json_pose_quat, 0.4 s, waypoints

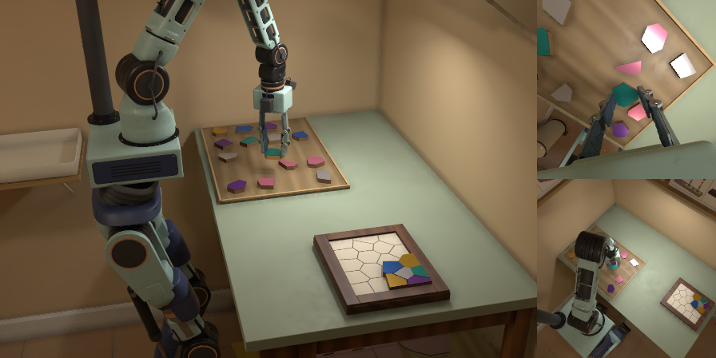R 379 166 91, 0 1 -100, 81 -59 -1, 49. Base. Camera 39 -1551 907, 16 87 -47, 98 -20 -3
{"arm": {"position": [0.379, 0.166, 0.091], "rotation": [0.006, -0.892, -0.453, -0.005], "gripper": 0.049}, "base": [0.000, 0.000, 0.000]}

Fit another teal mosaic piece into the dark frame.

{"arm": {"position": [0.411, 0.052, 0.093], "rotation": [0.001, -0.965, -0.261, -0.001], "gripper": 0.045}}
